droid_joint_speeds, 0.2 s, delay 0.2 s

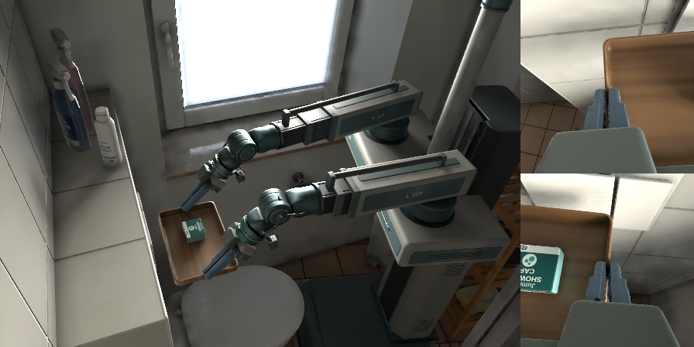R joints -21 58 60 -6 -48 9, 690 60 228, 66 17 -73, 25 -97 0, 3. L joints 10 16 16 -4 -48 6, 632 288 227, 65 17 -74, 25 -97 0, 3. Torso joints 720. Camera 614 931 1126, -11 -74 -67, -99 11 4

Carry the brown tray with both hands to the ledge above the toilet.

[0.00, 0.000, 0.000, 0.00, -0.01, 0.00, 1.00, 0.00, -0.001, -0.001, 0.00, -0.01, 0.00, 1.00, 0.101]
